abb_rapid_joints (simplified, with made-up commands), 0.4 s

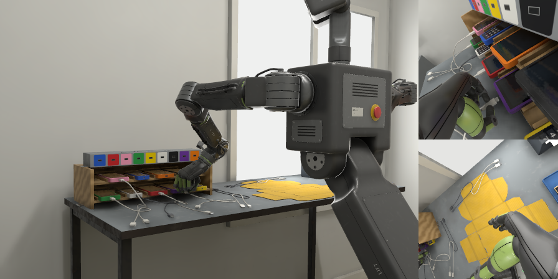R joints 122 78 -122 77 -50 76 -121, 470 -418 270, -4 91 -42, 55 -33 -77, 96, tips 15 -12 123, 21 106 124, 4 106 125, -13 107 122, -28 104 102. L joints 90 18 -124 81 -113 86 -19, 551 199 28, 22 1 -98, -8 -100 -3, 2, tips 19 -33 107, 19 -56 108, 6 -45 63, -10 -43 56, -22 -42 51. Torso joints 424. Base. Camera -733 999 303, 81 -58 -5, -58 -82 1
T_ROB_R: MoveAbsJ [122.5,78.4,-121.6,77.0,-50.2,75.5,-120.7], v10, fine, tool0;
T_ROB_R: g_MoveTo 96.0;
T_ROB_R: Set_thumb [14.9,-12.0,123.1];
T_ROB_R: Set_index [21.1,105.6,124.2];
T_ROB_R: Set_middle [3.9,106.3,125.3];
T_ROB_R: Set_ring [-12.5,106.7,121.6];
T_ROB_R: Set_little [-28.2,104.4,102.2];
T_ROB_L: MoveAbsJ [90.5,17.9,-124.3,81.0,-112.9,86.0,-19.4], v10, fine, tool0;
T_ROB_L: g_MoveTo 2.1;
T_ROB_L: Set_thumb [18.8,-33.2,107.0];
T_ROB_L: Set_index [18.5,-55.7,108.0];
T_ROB_L: Set_middle [6.3,-44.9,62.7];
T_ROB_L: Set_ring [-10.0,-42.9,55.7];
T_ROB_L: Set_little [-21.8,-41.6,51.1];
Set_torso [423.7];
Set_base [0.0,0.0,0.0];

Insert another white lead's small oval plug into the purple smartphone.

T_ROB_L: MoveAbsJ [90.7,18.9,-124.0,81.3,-113.1,84.3,-21.2], v10, fine, tool0;
T_ROB_L: g_MoveTo 0.0;
T_ROB_L: Set_thumb [19.1,-37.3,103.9];
T_ROB_L: Set_index [19.7,-47.8,103.0];
T_ROB_L: Set_middle [6.3,-44.6,63.4];
T_ROB_L: Set_ring [-10.1,-43.2,55.5];
T_ROB_L: Set_little [-21.4,-41.6,51.1];
